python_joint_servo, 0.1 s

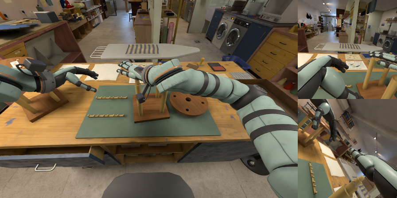R joints 79 38 -51 122 60 -84 82, 473 60 250, 36 30 -88, 68 57 47, 24, tips 47 87 62, 23 120 81, 3 129 86. L joints 34 87 -5 138 89 -62 117, 437 191 281, 19 -74 -64, -97 -25 0, 70, tips 12 2 104, 18 -81 105, 3 -80 105. Torso joints 238. Camera 145 -1 511, 66 -2 -75, -2 -100 0
right.servo_j([1.383, 0.671, -0.894, 2.136, 1.044, -1.463, 1.423])
right.gripper.move(0.024)
right.move_thumb(0.047, 0.087, 0.062)
right.move_index(0.023, 0.120, 0.081)
right.move_middle(0.003, 0.129, 0.086)
left.servo_j([0.599, 1.527, -0.088, 2.410, 1.556, -1.088, 2.044])
left.gripper.move(0.070)
left.move_thumb(0.012, 0.002, 0.104)
left.move_index(0.018, -0.081, 0.105)
left.move_middle(0.003, -0.080, 0.105)
torso.move(0.238)

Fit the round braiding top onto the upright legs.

right.servo_j([1.410, 0.755, -0.850, 2.159, 1.180, -1.529, 1.477])
right.gripper.move(0.025)
right.move_thumb(0.046, 0.087, 0.063)
right.move_index(0.023, 0.121, 0.082)
left.servo_j([0.608, 1.523, -0.098, 2.409, 1.553, -1.093, 2.047])
